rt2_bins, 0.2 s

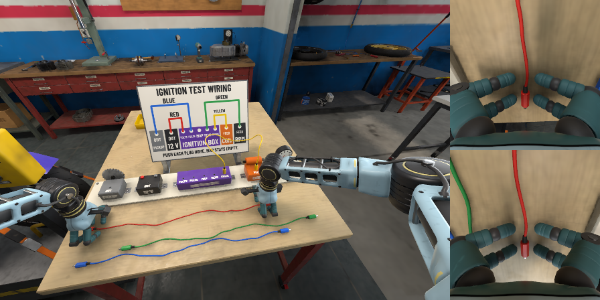R 475 -210 -8, 0 0 -100, 100 -1 0, 24, tips 19 -20 108, 19 20 108, -19 20 109, -19 -20 108. L 473 384 -8, 0 0 -100, -100 6 0, 24, tips 19 20 109, 19 -20 109, -19 -20 109, -19 20 109. Base. Camera 135 -13 594, 75 -11 -65, -15 -99 0

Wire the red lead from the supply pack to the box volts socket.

0 128 128 128 128 128 128 218 128 131 128 128 124 128 128 125 128 128 132 128 128 128 128 128 128 128 221 128 124 128 128 132 128 128 132 128 128 124 129 128 128 128
